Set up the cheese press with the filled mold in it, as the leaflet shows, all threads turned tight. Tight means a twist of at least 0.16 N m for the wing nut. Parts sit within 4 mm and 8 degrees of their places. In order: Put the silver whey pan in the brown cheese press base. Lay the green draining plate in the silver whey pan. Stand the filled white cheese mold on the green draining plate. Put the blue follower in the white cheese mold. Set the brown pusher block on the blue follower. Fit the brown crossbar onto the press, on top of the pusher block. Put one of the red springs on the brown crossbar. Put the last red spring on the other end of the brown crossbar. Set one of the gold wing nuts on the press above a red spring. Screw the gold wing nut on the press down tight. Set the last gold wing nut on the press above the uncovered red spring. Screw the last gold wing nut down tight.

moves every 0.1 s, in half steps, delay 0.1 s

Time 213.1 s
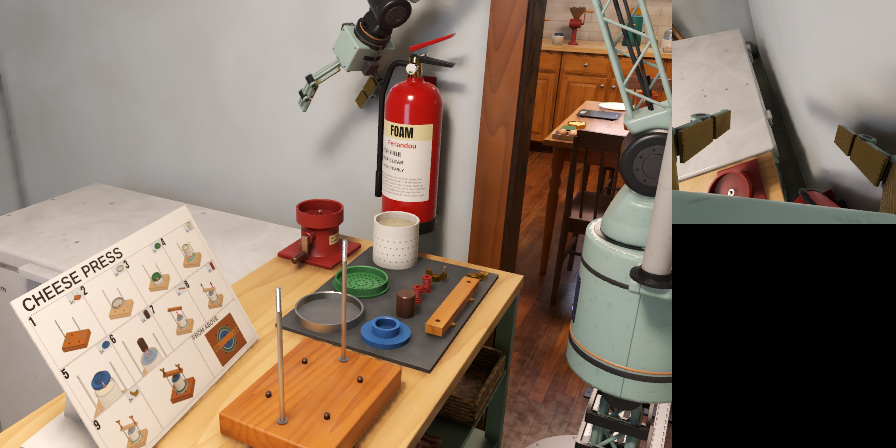C522 R499593693460580544580508559176e616449621

hold
B500499504
B500498513
B500496525
B500494538
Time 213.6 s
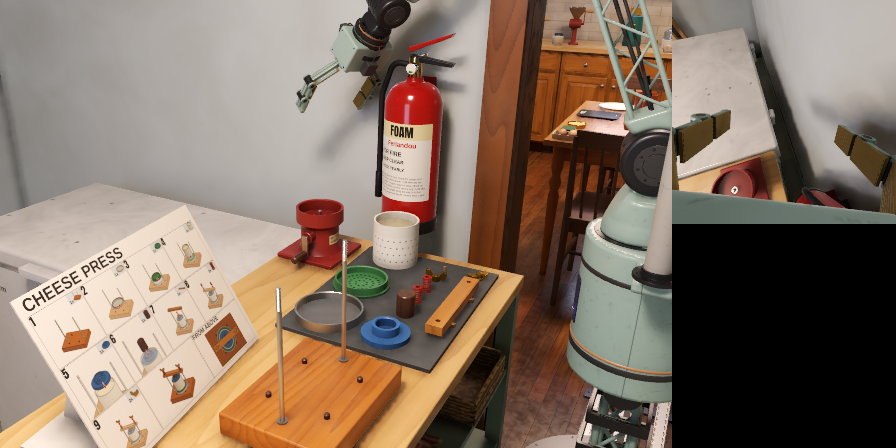C522 R497593689459580543579508561176e616449620

B500492549
B499491558
B499490566
B499489571
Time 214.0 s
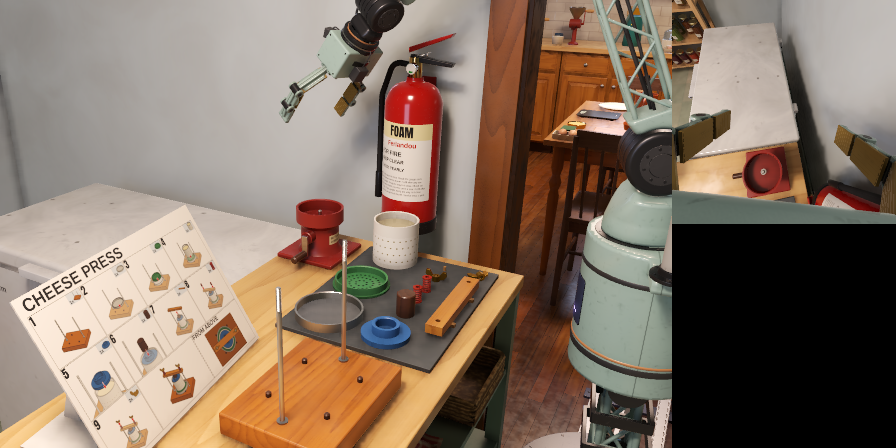C522 R486593662453580536569507572176e614449613

B497488575
B496488576
B496488574
B496490570
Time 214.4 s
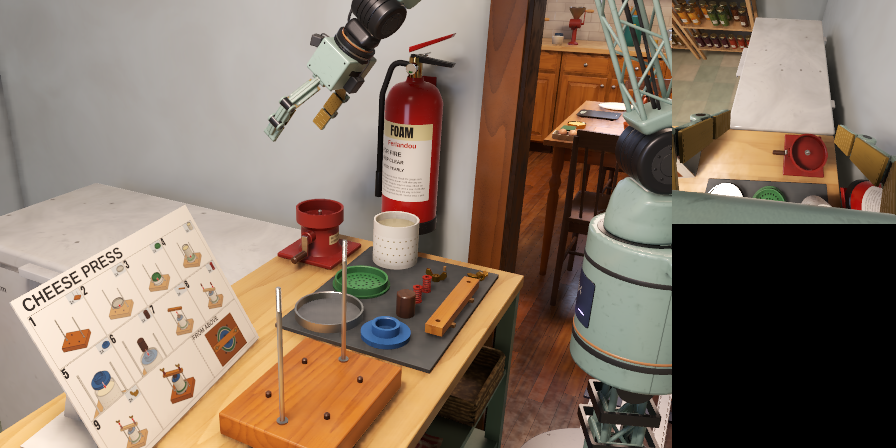C522 R479593619446580525551507586176e614449602

B496491564
B496492557
B496494547
B497495536
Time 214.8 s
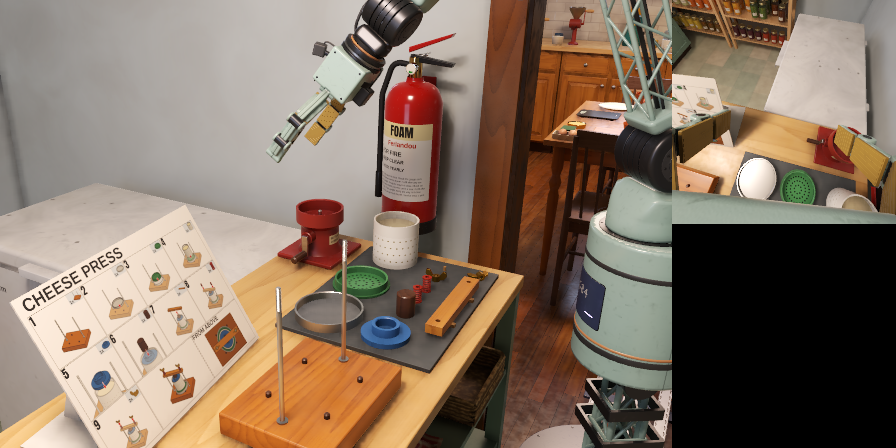C522 R481593584442580515534507594176e618449592

B498497525
B499499512
hold
hold
